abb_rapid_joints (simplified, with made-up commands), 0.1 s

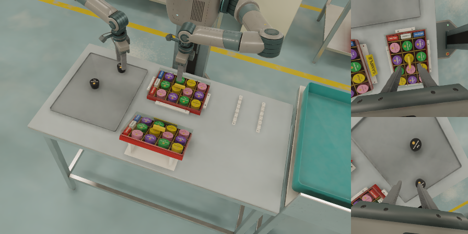R joints 108 48 -106 122 -81 82 -64, 506 -227 117, 0 0 -100, -69 -73 0, 55. L joints 108 29 -99 121 -77 82 1, 482 83 144, 0 0 -100, -100 -2 0, 55. Torso joints 636. Base. Camera 1521 318 1277, -57 -13 -81, -33 94 8
T_ROB_R: MoveAbsJ [108.2,47.6,-105.7,122.2,-80.9,81.7,-64.3], v10, fine, tool0;
T_ROB_R: g_MoveTo 55.2;
T_ROB_L: MoveAbsJ [107.7,28.9,-99.1,121.0,-77.3,81.7,0.9], v10, fine, tool0;
T_ROB_L: g_MoveTo 55.1;
Set_torso [636.2];
Set_base [0.0,0.0,0.0];

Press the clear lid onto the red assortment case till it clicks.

T_ROB_R: MoveAbsJ [108.2,47.5,-105.7,122.1,-80.9,81.7,-64.3], v10, fine, tool0;
T_ROB_L: MoveAbsJ [109.4,28.9,-98.6,120.2,-75.0,82.5,0.0], v150, fine, tool0;
